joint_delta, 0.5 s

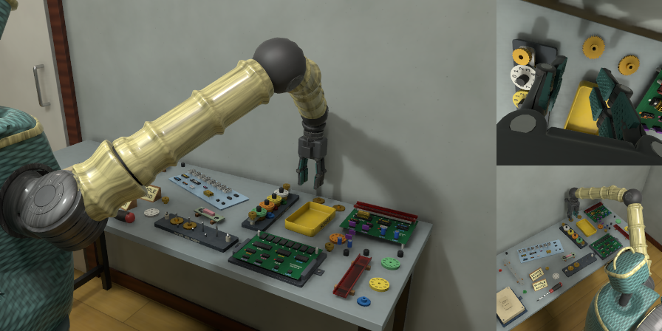R joints 129 35 21 79 -44 -60 18, 857 -445 91, 0 1 -100, -12 -99 -1, 44. Torso joints 545. Base. Camera -483 -908 715, 82 43 -38, 46 -89 0

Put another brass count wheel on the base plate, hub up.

R466497511451503496476500 T502 B500500500
